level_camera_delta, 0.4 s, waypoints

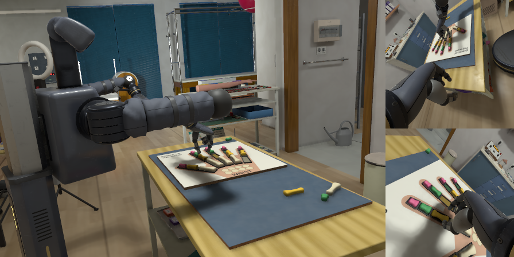R 17 397 1284, 1 100 0, 89 -1 46, 19, tips 15 23 124, 15 70 126, 7 44 68, -10 41 61, -22 40 55. L -278 301 1584, 0 100 0, -79 0 61, 20, tips 15 -23 125, 15 -71 126, 7 -44 74, -10 -41 66, -21 -39 60. Base. Camera 463, -2 23 97, 100 8 0

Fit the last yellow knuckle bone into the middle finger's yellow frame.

R565489413500549501500t500500500i500500500m499500506r500499505l501499504 L500500499500500500499t500500500i499499500m500500500r500500500l500500500 B500500500
